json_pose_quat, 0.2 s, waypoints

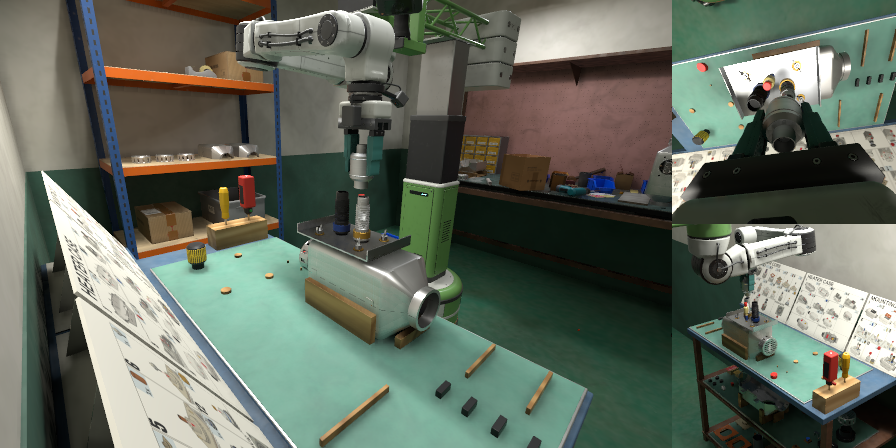R 666 295 322, 0 -1 -100, 0 100 -1, 48. Base. Camera 1140 736 407, -65 -70 -30, -74 67 2
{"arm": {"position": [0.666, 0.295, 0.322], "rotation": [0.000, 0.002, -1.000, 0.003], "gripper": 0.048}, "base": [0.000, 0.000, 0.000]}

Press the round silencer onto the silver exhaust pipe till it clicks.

{"arm": {"position": [0.665, 0.302, 0.314], "rotation": [0.000, 0.002, -1.000, 0.000], "gripper": 0.038}}
